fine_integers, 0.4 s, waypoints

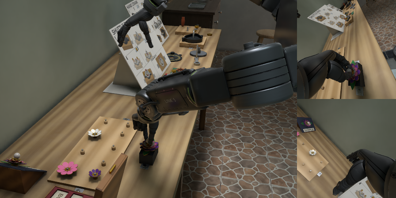R 565 -56 271, 0 0 -100, 100 0 0, 81, tips 13 -10 103, 18 89 104, 3 90 105, -11 90 102, -24 88 86. L 485 171 67, 0 2 -100, -36 93 1, 7, tips 13 -30 104, 21 -48 105, 5 -50 104, -9 -35 47, -18 -36 43. Base. Camera 375 938 582, 13 -88 -45, -99 -15 1
56546,-5643,27052,-22217,-22211,26,8060,1252,-1038,10328,1775,8900,10427,330,8962,10528,-1055,8991,10218,-2367,8784,8576,48489,17139,6693,-5769,30824,252,695,1269,-2960,10391,2060,-4798,10491,521,-5032,10432,-882,-3513,4743,-1835,-3552,4278,0,0,0

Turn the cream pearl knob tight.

56623,-5639,26989,-22223,-22214,35,8060,1252,-1034,10330,1776,8898,10428,330,8961,10529,-1056,8989,10218,-2367,8783,8577,48477,17187,6607,7780,30403,47,0,1355,-3589,10233,1938,-4412,10385,517,-4805,10350,-900,-3529,4737,-1801,-3553,4259,-8,6,0
